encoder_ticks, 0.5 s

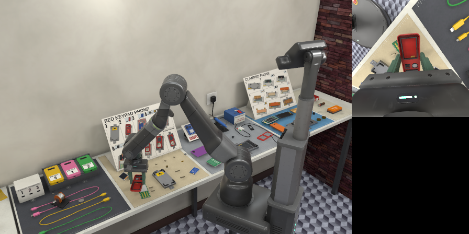R joints -24 45 93 0 42 -92, 519 133 896, 0 0 -100, 90 43 0, 51. Torso joints 500. Base. Camera -327 1117 1931, 47 -75 -47, -86 -51 -3
1777,2558,3106,2051,2527,1003,51,500,0,0,2048

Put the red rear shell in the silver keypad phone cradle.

1915,2511,3223,2046,2462,531,46,500,0,0,2048
